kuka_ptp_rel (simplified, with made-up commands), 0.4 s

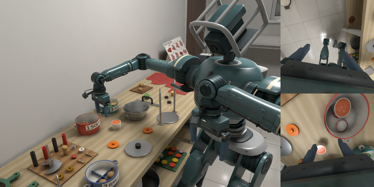R joints 87 87 -93 93 -91 84 -6, 384 -532 914, 1 -1 -100, 20 -98 1, 70. L joints 103 49 -79 130 -69 100 -97, 314 161 1061, 0 0 -100, 0 -100 0, 110. Torso joints 379. Base. Camera 808 560 1526, -49 -78 -40, -83 55 -5

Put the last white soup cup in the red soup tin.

R: PTP_REL {A1 -3.11, A2 8.81, A3 -0.89, A4 14.27, A5 -1.98, A6 -3.61, A7 7.94}
